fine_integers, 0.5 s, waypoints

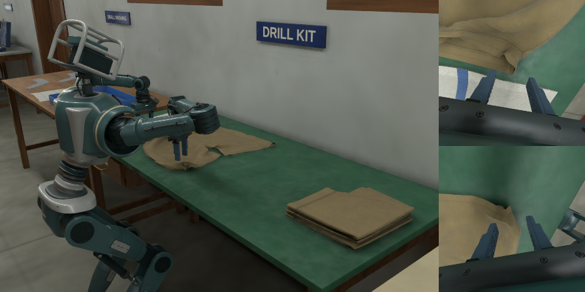R 304 -183 873, -1 0 -100, -88 -48 1, 49. L 375 249 876, -1 1 -100, -100 -2 1, 53. Base. Camera -539 -1602 1519, 55 76 -35, 80 -60 -4
30375,-18289,87299,26993,-15986,-175,4851,37495,24944,87626,22437,-21985,-163,5256,0,0,0

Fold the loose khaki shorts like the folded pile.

31330,-17862,83546,28024,-14093,-106,4551,37826,23985,83537,23140,-21274,-113,5556,-1,-24,-1
